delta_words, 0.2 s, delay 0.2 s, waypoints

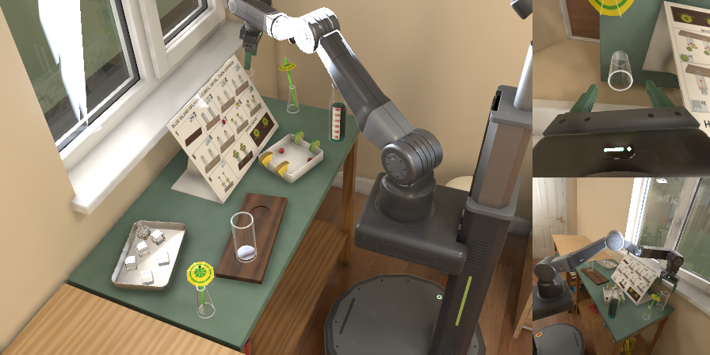R -118 1022 1754, -18 98 3, -22 0 -98, 87. Base. Camera 1220, -4 67 74, 100 6 0

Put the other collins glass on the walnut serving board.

R left 20 down 12 away 7 tipaway 1 cw 1 tipleft 1 B500500500
